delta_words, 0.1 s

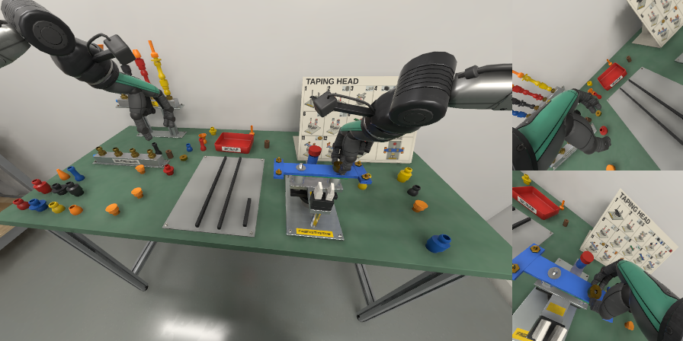R 196 260 318, -1 100 0, 18 1 98, 20, tips 13 29 124, 24 65 125, 6 64 124, -10 43 56, -22 42 51. L -249 193 395, -1 100 -1, -28 -1 -96, 56, tips 15 -11 125, 24 -82 126, 6 -82 125, -10 -40 66, -22 -39 59. Base. Head 7 31. Camera 408, -1 65 76, 100 2 0

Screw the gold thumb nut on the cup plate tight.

R up 1 ccw 6 close 15t509515496i498490497m500495499r500500500l500500500 L right 0t500500500i500500500m500500500r500500500l500500500 B500500500
